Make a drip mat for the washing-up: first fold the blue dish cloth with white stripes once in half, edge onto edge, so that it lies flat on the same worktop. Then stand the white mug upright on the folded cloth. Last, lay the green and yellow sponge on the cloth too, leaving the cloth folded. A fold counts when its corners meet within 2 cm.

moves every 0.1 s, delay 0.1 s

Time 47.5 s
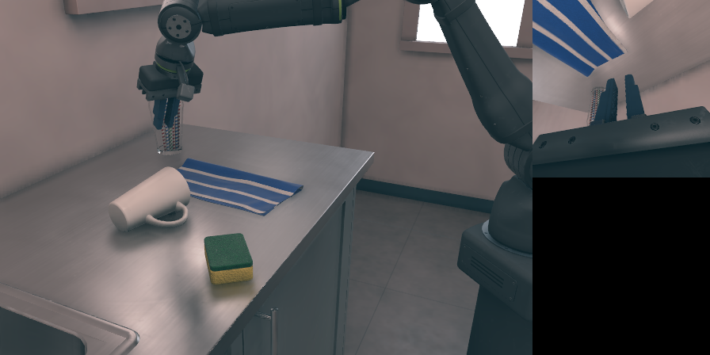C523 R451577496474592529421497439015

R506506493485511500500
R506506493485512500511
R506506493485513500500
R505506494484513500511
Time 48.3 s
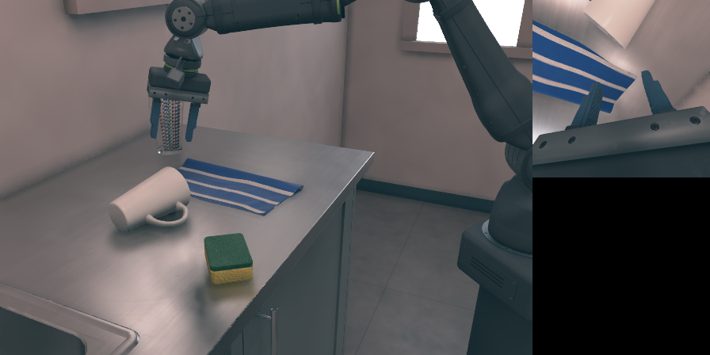C523 R455582490479598496405478476060

R504505494484512500500
R504505494484512500511
R504503494485513500500
R503504495485513500511
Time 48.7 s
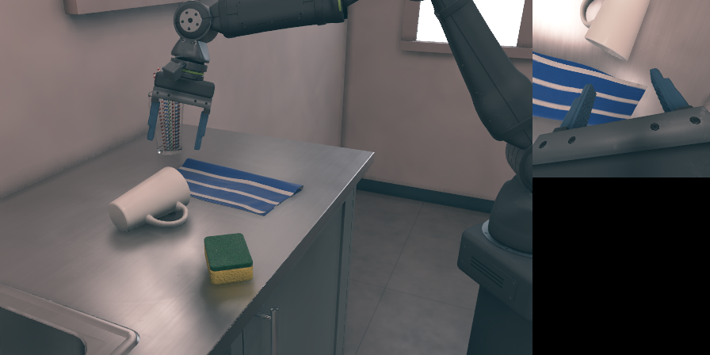C523 R457584488477595478403476499082

R503503494484513500500
R503503495484512500511
R502503495485512500500
R502504495485513500506
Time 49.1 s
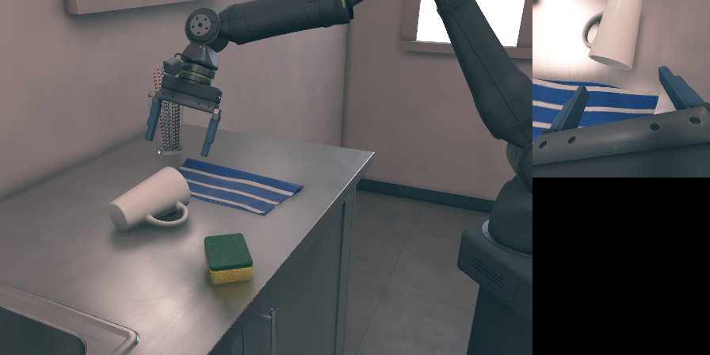C523 R458585486471588463405478522104

R503505494485513500500
R505506494484513500500
R505508493484512500500
R506509494485512501500
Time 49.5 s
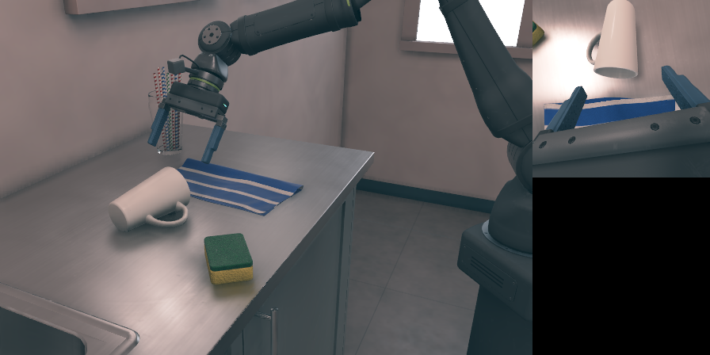C523 R460588483463579450411486544110

R505509494486512500500
R504508495486512500500
R501506497489510500500
R501504498492507500500
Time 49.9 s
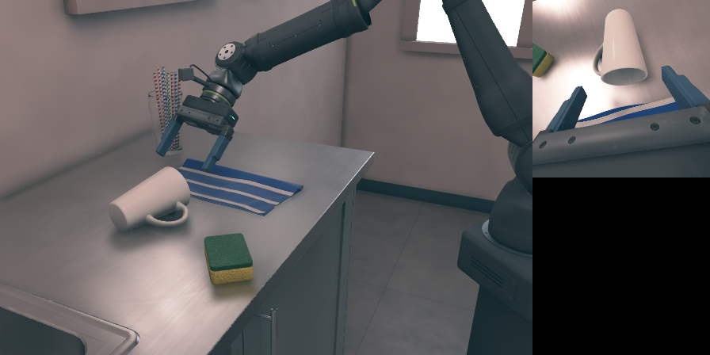C523 R461591481454568443420497560110

R501502499495503500500
hold
R500500500500500500500
hold
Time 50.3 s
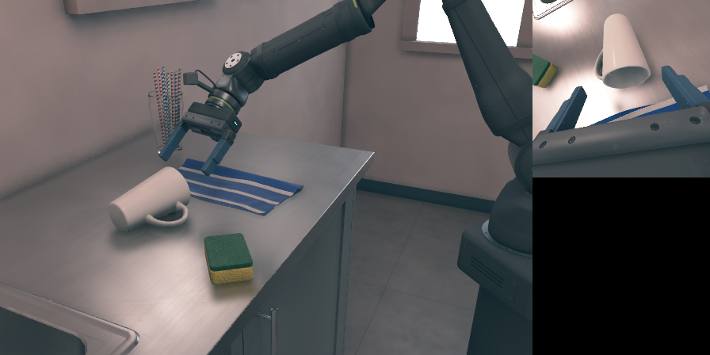C523 R462592481451564441423500564110

R499501500
R495510497
R490519494
R488523492
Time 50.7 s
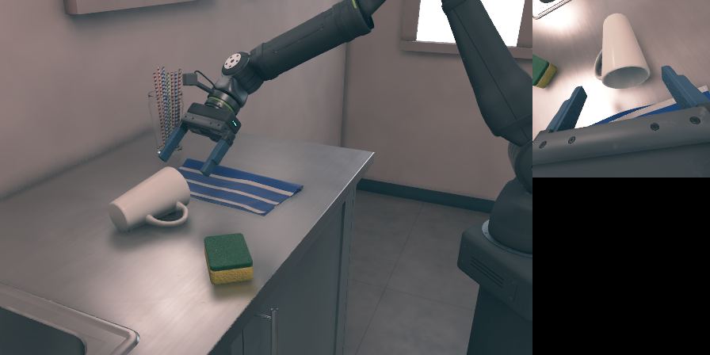C523 R460595480451564441423500564110

R488521491
R490518489
R490515489
R494509493
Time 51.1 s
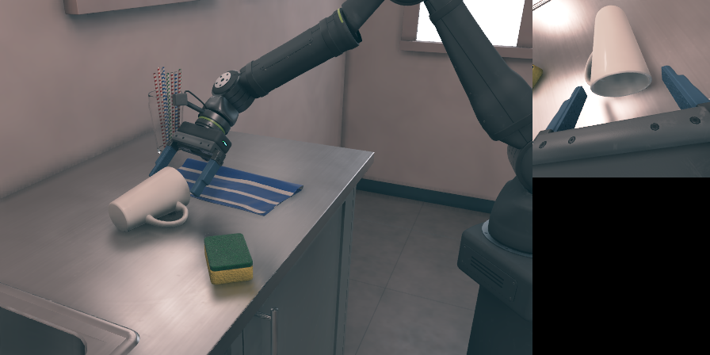C523 R456603476451564441423500564110

hold
R500500499
R500500500500500500460
R500500500500500500460
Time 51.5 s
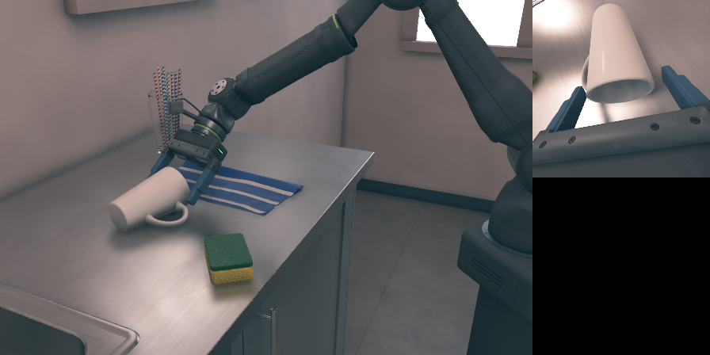C523 R454605474451564441423500564110

R500500500500500500460
hold
hold
R500500500500500500460
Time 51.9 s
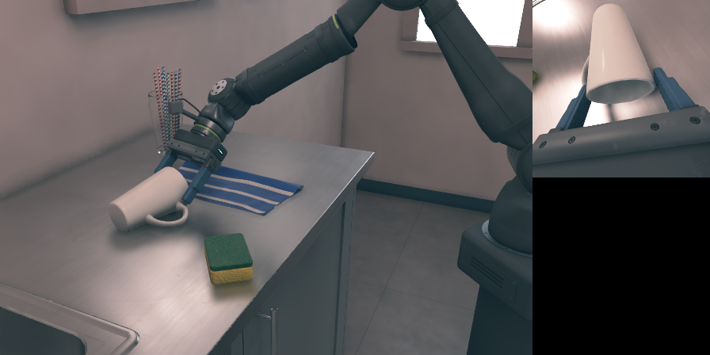C523 R454605474451564441423500564085

R500499500500500500490
R500499500500500500490
R500499500500500500490
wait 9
R499493499503500498500
R499485498507500494500
R499476498511500491500
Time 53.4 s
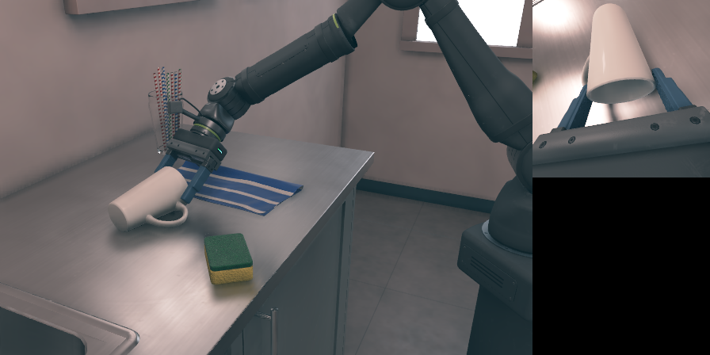C523 R454602474454569444423500564085

R499470499513500489500
R500467501514500488500
R501465503515500487500
R503464507515500487500
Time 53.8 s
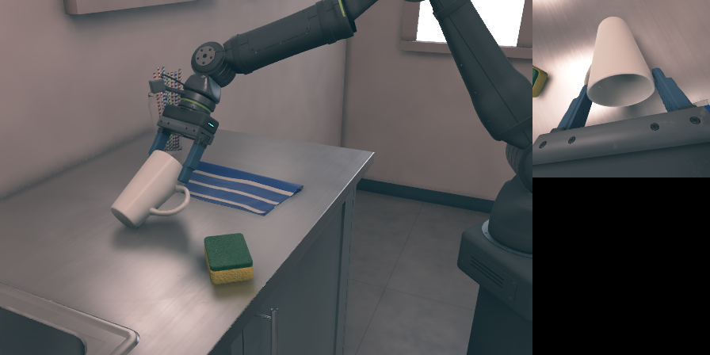C523 R454591474465584458423500564086

R504462511516500487500
R506466517515499488500
R507473521515498489500
R508483524513493491500
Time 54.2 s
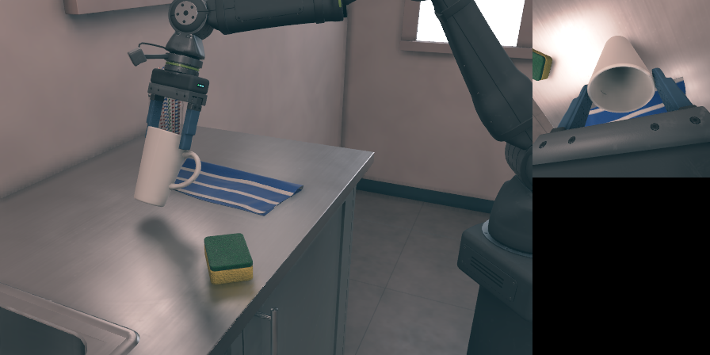C523 R456577479482596478422500563085

R507490525512487493500
R507496529512484494500
R507499531512485495500
R507502532511485495500
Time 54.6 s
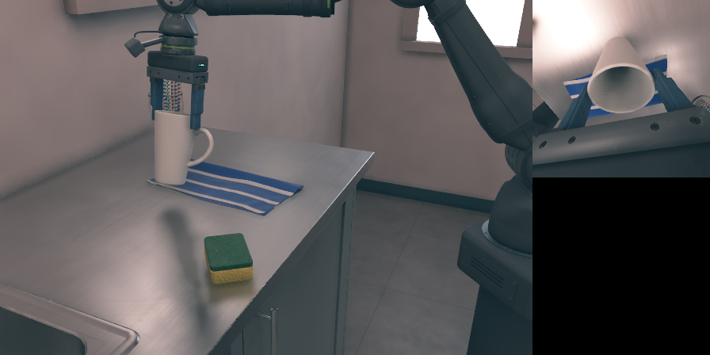C523 R459573490494600494413497548085

R507501533511484494500
R507501531511485494500
R506500529510486495500
R505501524508489496500
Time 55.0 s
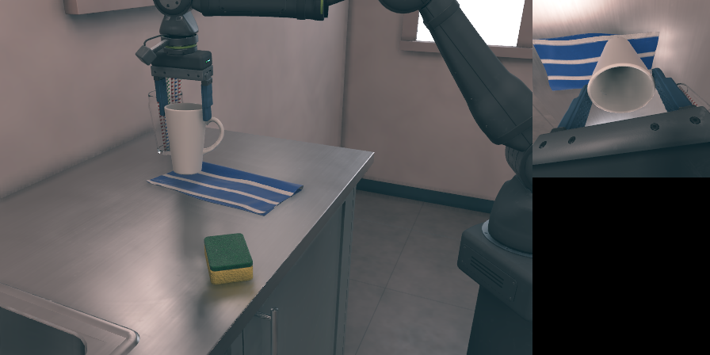C523 R462574504501599510404498528085

R504500517506493497500
R502500508503496499500
hold
R500499500
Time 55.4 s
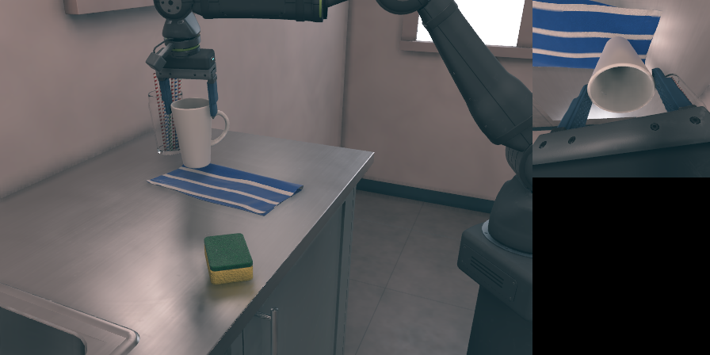C523 R463574510503598517402500519085

hold
R500500500
R500507500
R500515500
R500518500
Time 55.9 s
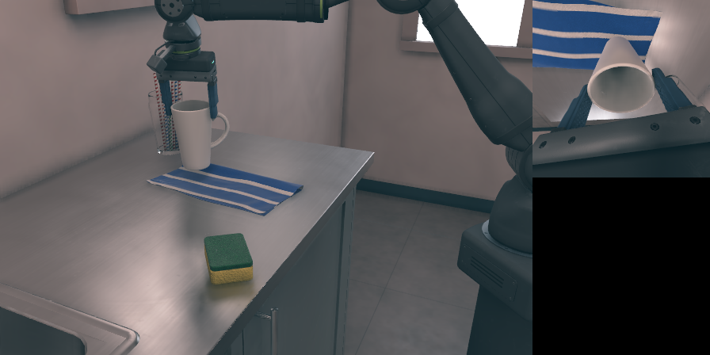C523 R463577510503598517402500519085

R500516500
R500511500
R501507500
R501503500
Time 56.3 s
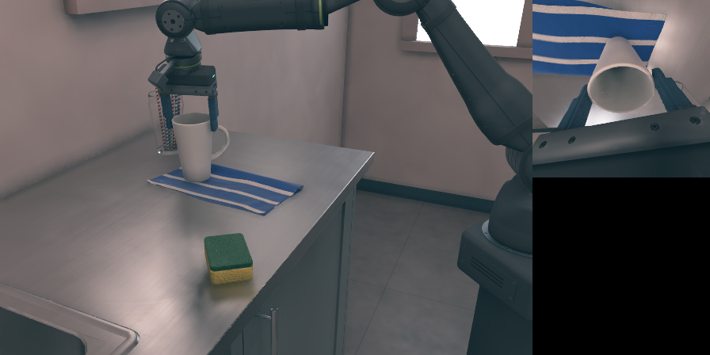C523 R463583510503598517402500519085

hold
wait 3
R500500500500500500525
hold
hold
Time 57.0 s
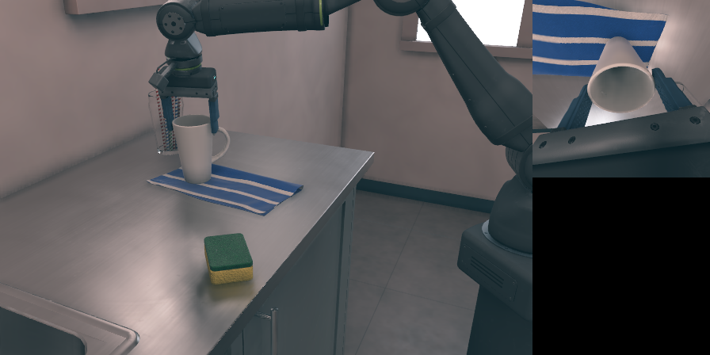C523 R463583510503599517402500519089

hold
hold
hold
hold
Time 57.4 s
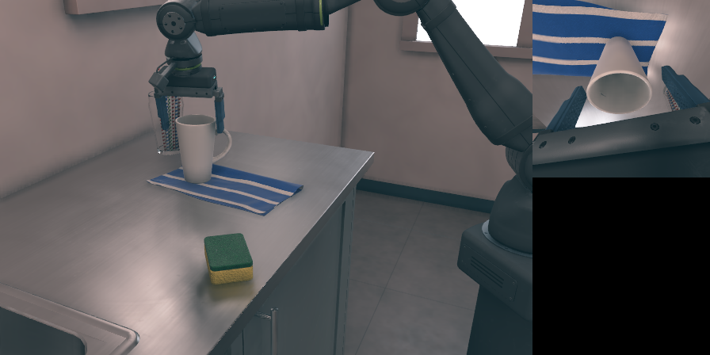C523 R463583510503599517402500519110

hold
hold
hold
R499488498
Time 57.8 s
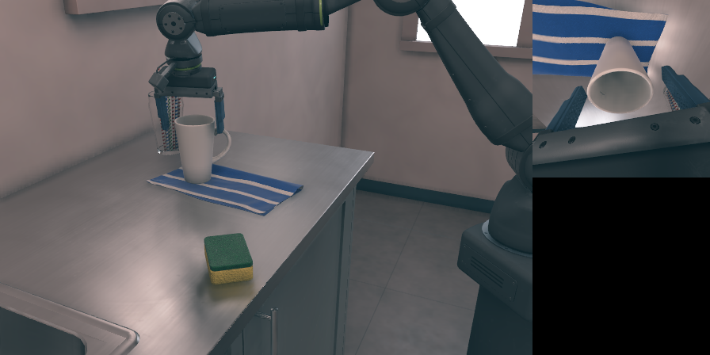C523 R463583510503599517402500519110

R499474496
R501461489500499500500
R504459480500498500496
R509476463498496499500
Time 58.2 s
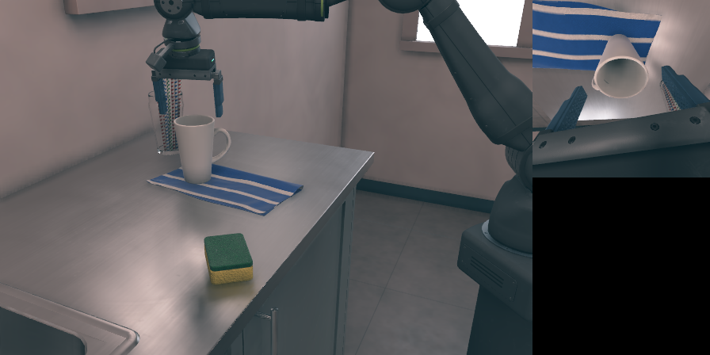C523 R464570505502599517402499517110

R513497451497494499493
R515510444497493500500
R516510444497493500497
R516511443496493500500
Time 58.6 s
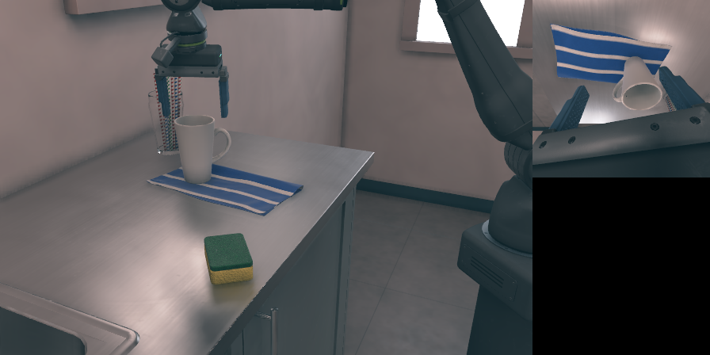C523 R470571484502599513400500508100

R515511444496493500500
R516511443496493500500
R515510444497492500494
R515510445497492500500
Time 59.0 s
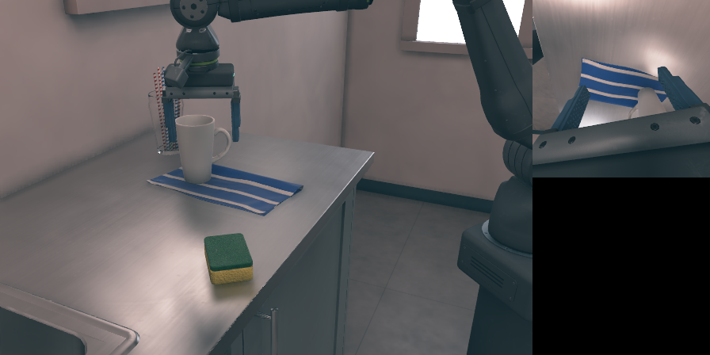C523 R476575461500600509400500498094

R515512444496493499500
R515517445496493500500
R515522448496492500500
R514529453497492500500
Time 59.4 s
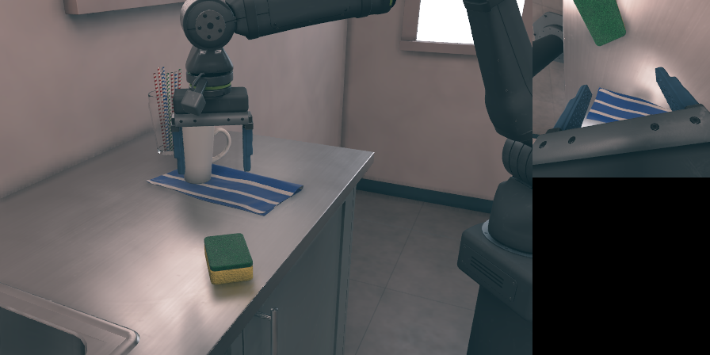C523 R483582438500600504401500487094

R511533459497493500497
R508530469497495500500
R506523479497496500500
R503513491
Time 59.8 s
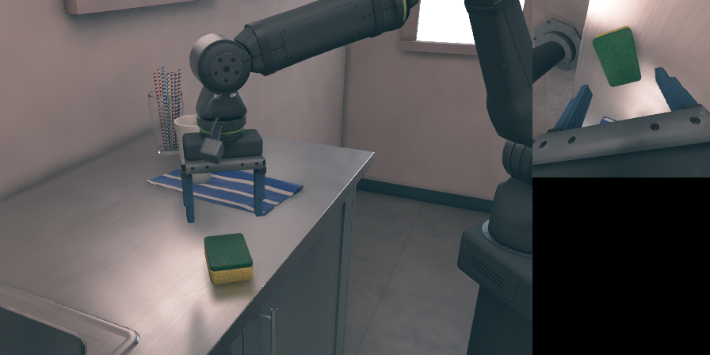C523 R487594425500600501402500479091

hold
hold
hold
R500500500
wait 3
R499510500
R499520500
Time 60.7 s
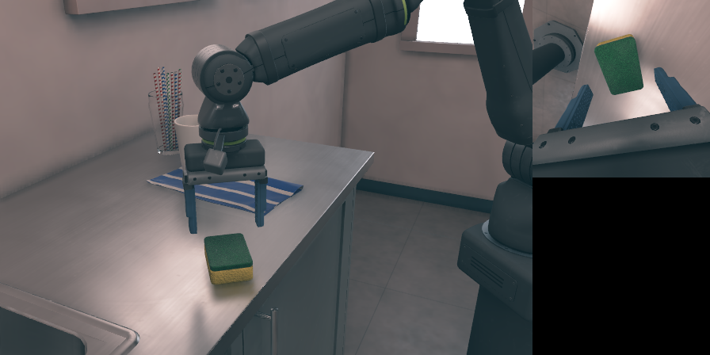C523 R487595424500600500402500478091

R499525500
R499523500500500500477
R499522500
R500519500
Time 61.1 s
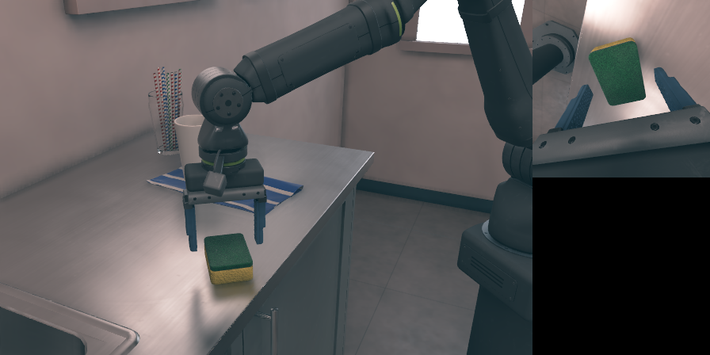C523 R486605424500600500402500478091

R500511500
hold
R500500500
hold
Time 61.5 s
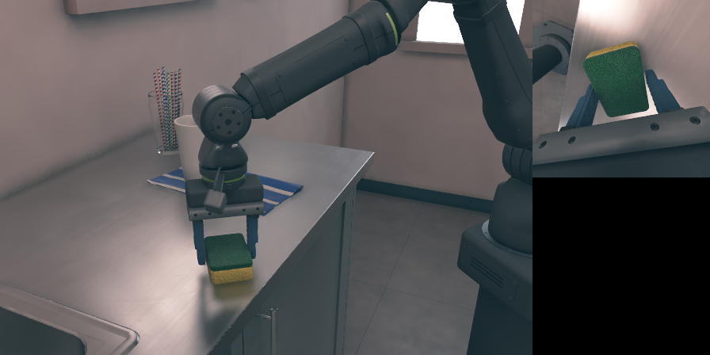C523 R486609424500600500402500478068

hold
hold
R500501500500500500497
R500502500500500500496
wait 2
R500501500500500500497
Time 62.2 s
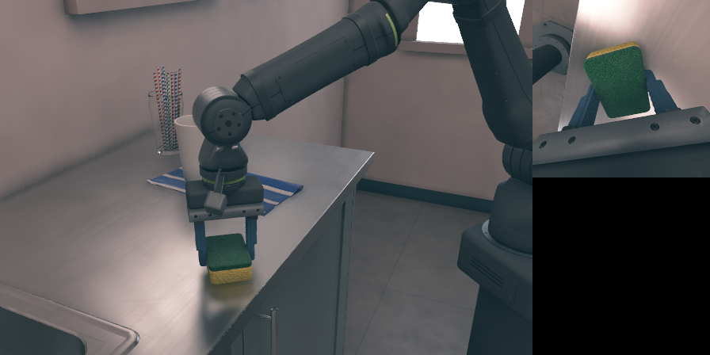C523 R486610424500600500402500478064

hold
R500501500500500500497
R500499500
R500490501
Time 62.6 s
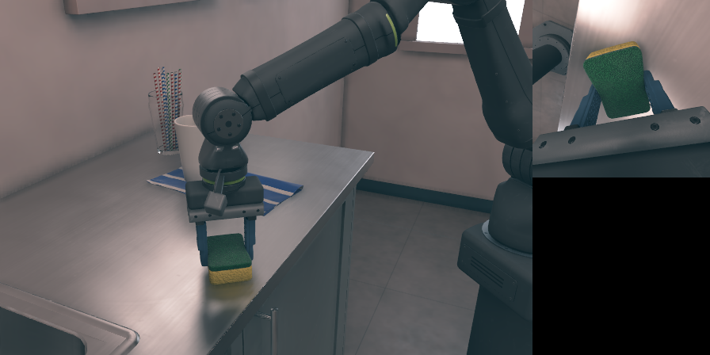C523 R486610424500600500402500478059

R501480506500500500497
R502473519
R503475534
R504481545
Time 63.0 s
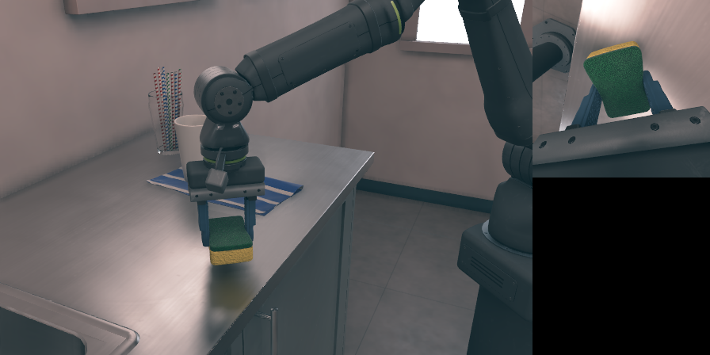C523 R487600431500600500402500478057

R504489550
R505494552
R505497552
R505499553
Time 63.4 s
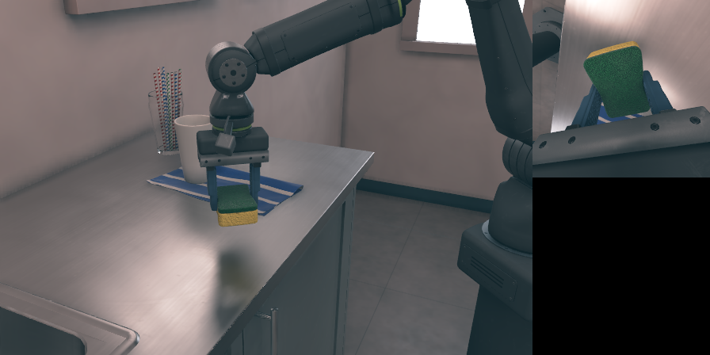C523 R489597452500600500402500478057

R505500553
R505501553
R505502552
R504503550501501500500
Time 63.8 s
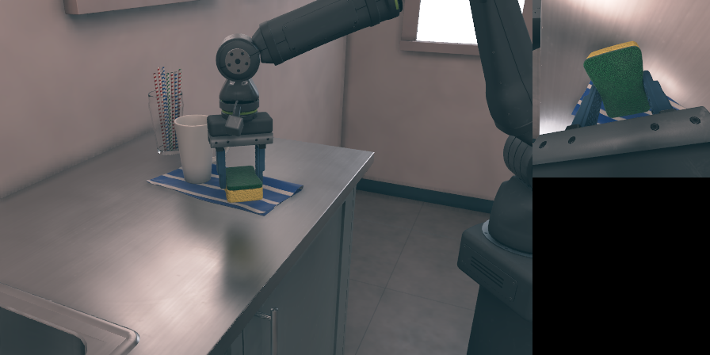C523 R491597474500600499402500478057

R504505547
R503507538
R502506527
R501504513
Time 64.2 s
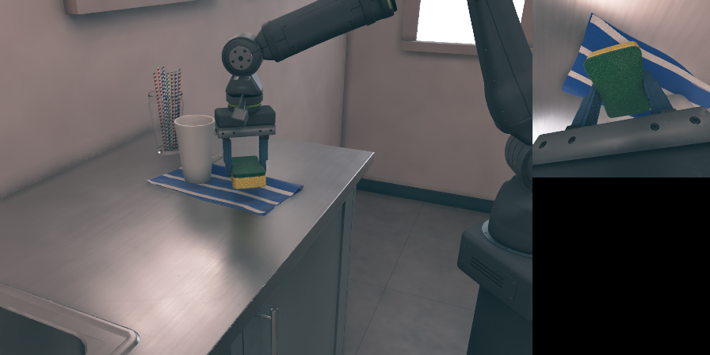C523 R492600491500600500402500479057

R501501505
hold
hold
R500508499
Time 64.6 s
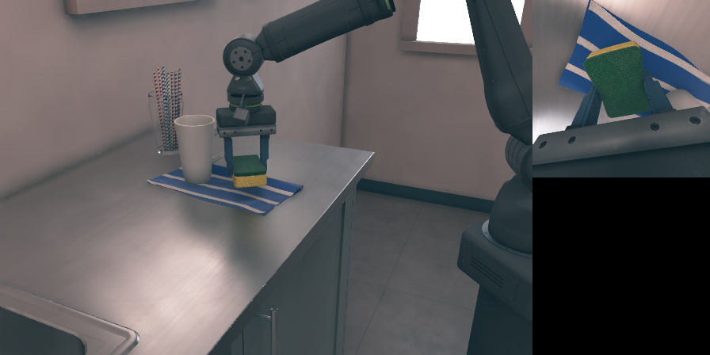C523 R492600491500600500402500479057

R500515500
R499518500
R500516500
R500513500
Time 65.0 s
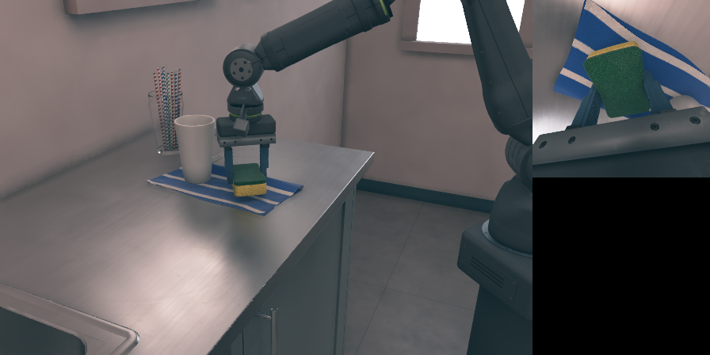C523 R492607491500600500402500479057

R500509500
R500505500
hold
hold
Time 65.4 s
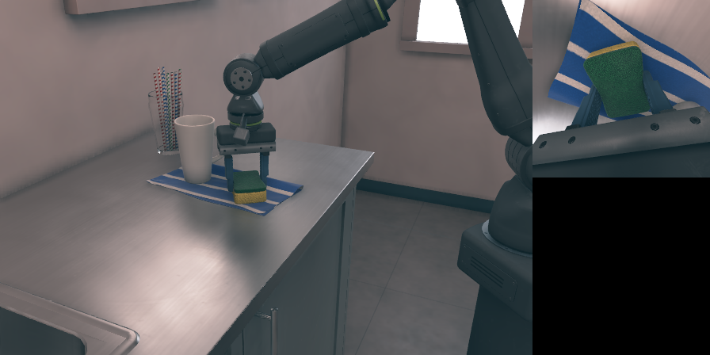C523 R492609491500600500402500479057

hold
R500500500500500500516
R500499500
R500498500
R500496500
R500489500
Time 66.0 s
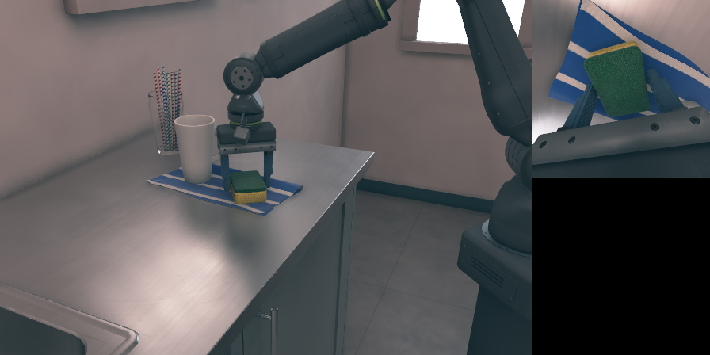C523 R492608491500600500402500479073

R500480500
R501468499
R502460498
R503454497
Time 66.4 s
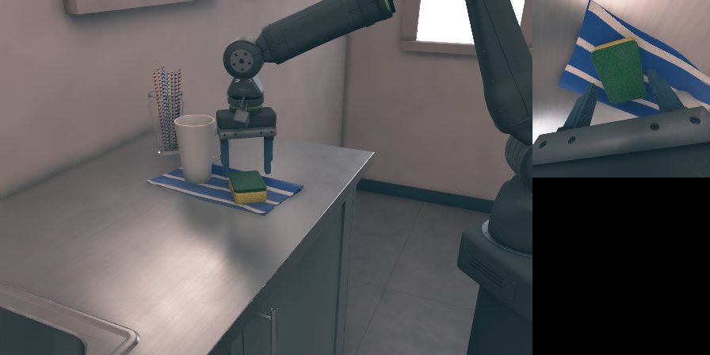C523 R493594491500600500402500479073

R504454497
R505454497
R505460497
R504467497
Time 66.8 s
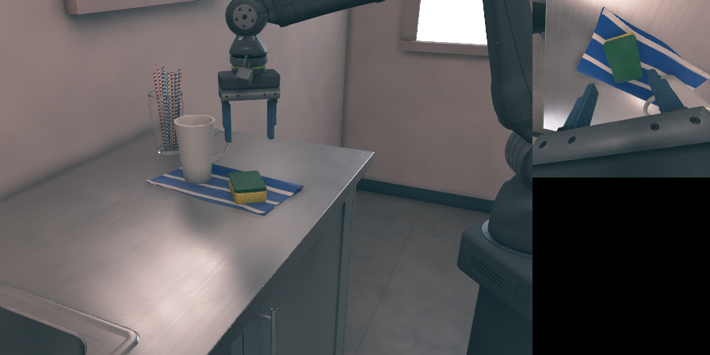C523 R494578490500600500402500479073

R503477498
R502489499
hold
R499500500
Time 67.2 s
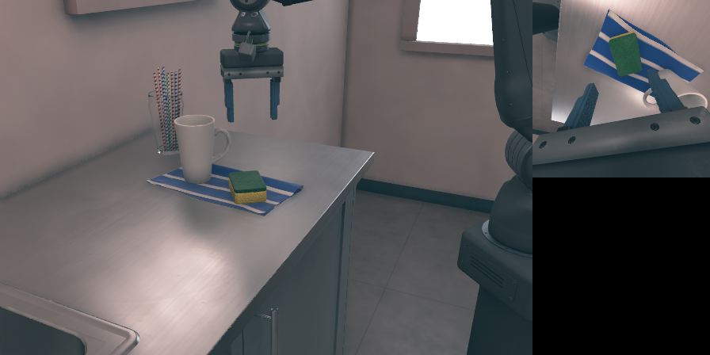C523 R495572489500600500402500479073

hold
hold
hold
hold
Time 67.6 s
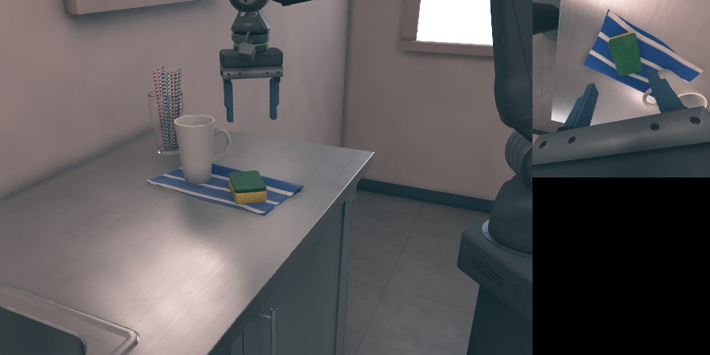C523 R495572489500600500402500479073

hold
hold
hold
hold
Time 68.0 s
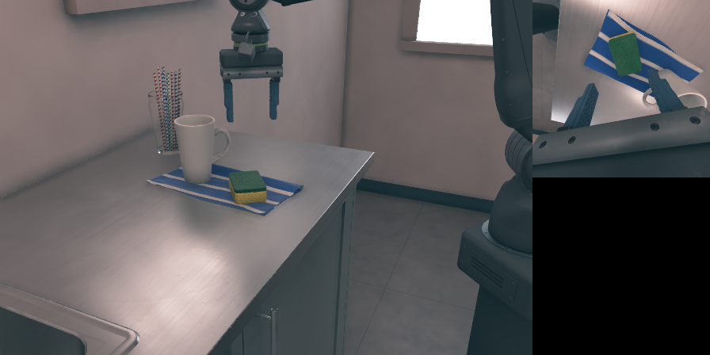C523 R495572489500600500402500479073

hold
hold
hold
hold
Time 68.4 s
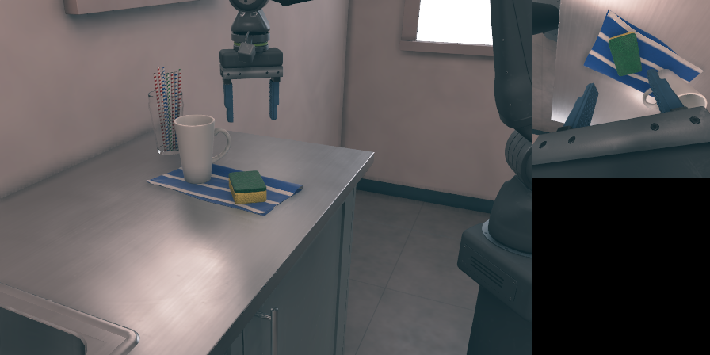C523 R495572489500600500402500479073

done
